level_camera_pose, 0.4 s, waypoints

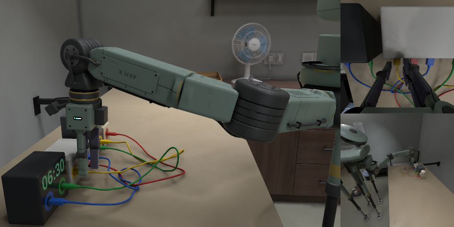R -192 299 658, -5 100 0, 9 0 100, 28. Base. Camera 354, 0 26 96, 100 0 0
R452575414495600500509500600028 B500500500

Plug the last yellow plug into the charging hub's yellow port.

R462560413472596498508504600071
